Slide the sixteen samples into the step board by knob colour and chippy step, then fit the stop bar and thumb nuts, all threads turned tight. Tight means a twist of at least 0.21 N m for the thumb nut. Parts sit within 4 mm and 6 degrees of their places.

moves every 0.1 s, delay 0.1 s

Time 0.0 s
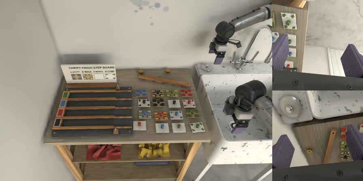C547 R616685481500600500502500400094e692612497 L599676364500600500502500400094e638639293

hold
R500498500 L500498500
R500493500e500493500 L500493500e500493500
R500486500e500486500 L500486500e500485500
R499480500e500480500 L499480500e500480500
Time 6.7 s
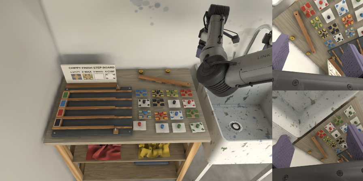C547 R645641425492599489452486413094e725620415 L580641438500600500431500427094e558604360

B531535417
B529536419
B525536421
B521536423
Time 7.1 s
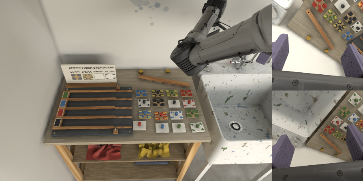C547 R642641425489599491432486428094e717620395 L583641454500600500415500447094e542604384

B518535426
B516534429
B513532433
B509529438
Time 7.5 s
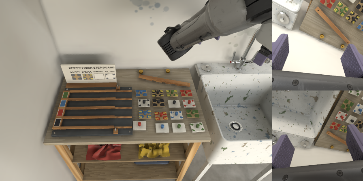C547 R641641421488599494417486446094e707620374 L589641462500600500406500467094e534604403

B507526443
B505523448
B504521453
B503518460
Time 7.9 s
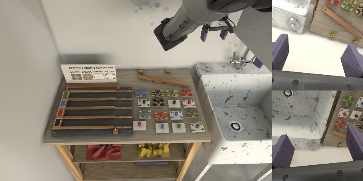C547 R640641415487599497409487461094e697620357 L597641465500600500401500485094e532604417

B501515466
B500512472
B501509478
B501506485
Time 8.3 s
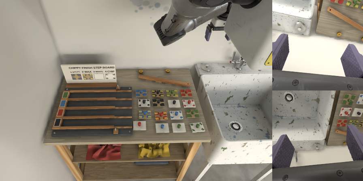C547 R640641410487599498405487471094e690620347 L602641465500600500400500495094e532604424

B500503492
hold
hold
hold
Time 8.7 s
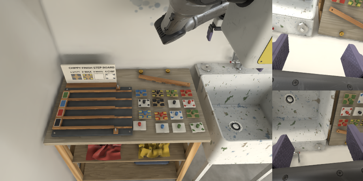C547 R640641409487599498404487474094e688620344 L604641465500600500400500498094e533604426

hold
R500501500 L500501500
R500505500e500505500 L500505500e500505500
R500511500e500512500 L500511500e500512500
